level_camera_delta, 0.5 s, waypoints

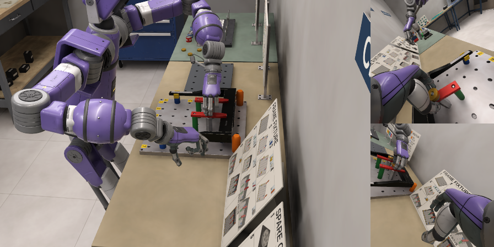R -27 759 969, 15 98 8, 88 -17 45, 62, tips 15 8 124, 23 85 125, 6 85 126, -10 41 66. L 46 818 1326, 1 100 1, 12 -1 99, 35, tips 15 -22 125, 23 -71 125, 7 -72 125, -10 -41 66. Base. Camera 924, -3 55 83, 100 6 0

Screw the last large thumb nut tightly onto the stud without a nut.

R500500500500500500499t500500500i500500500m500500500r500500500 L497499500499439500501t500500500i500499500m500500500r500500499 B500500500
